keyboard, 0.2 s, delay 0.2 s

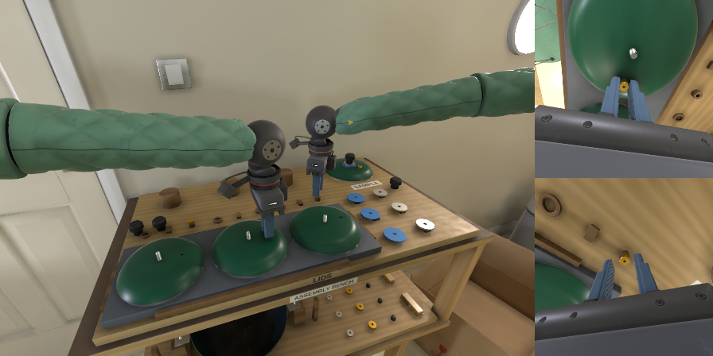R 137 393 648, 0 100 0, 40 0 91, 30. L -16 370 442, 0 100 0, -28 0 96, 14. Base. Camera 455, -2 47 88, 100 4 0

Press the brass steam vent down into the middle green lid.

L> d1 r4 z15
